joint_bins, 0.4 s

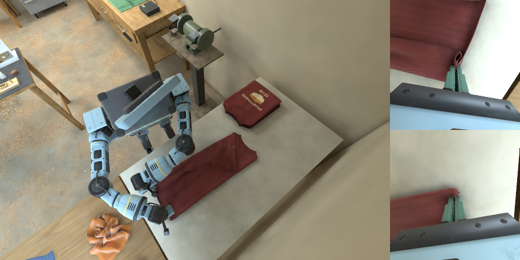R joints 118 20 -98 66 -83 77 -142, 626 -118 17, -1 11 -99, 12 -99 -12, 4. L joints 116 -16 -97 69 88 -91 92, 434 -142 17, -1 13 -99, 12 -98 -13, 4. Torso joints 358. Base. Camera 819 49 1215, -45 16 -88, 45 89 -7

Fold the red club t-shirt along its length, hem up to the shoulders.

138 128 130 141 125 131 143 0 136 145 139 156 131 124 135 0 128 128 128 128
